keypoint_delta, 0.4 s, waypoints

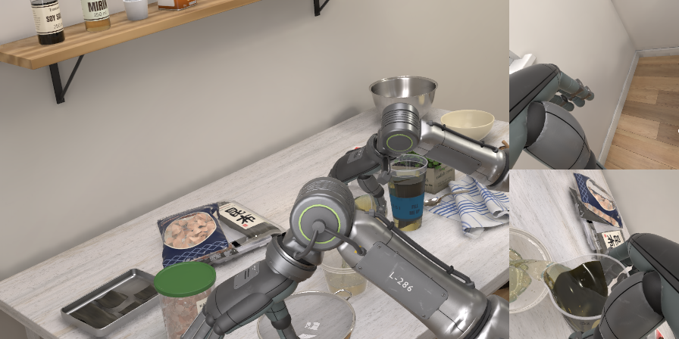R 139 794 1613, 14 94 31, -91 0 41, 76, tips 20 8 148, 26 102 149, 5 103 150, -15 98 145, -33 99 130. L -77 667 930, 0 100 0, 100 0 -2, 114, tips 18 13 147, 25 -124 148, 5 -124 149, -15 -125 145, -33 -123 122. Camera 935, -4 39 92, 99 10 0

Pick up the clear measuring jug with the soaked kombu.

R497498492491494518517494506t500533496i499482499m500488498r500497499l500501500 L500500500500500500500500500
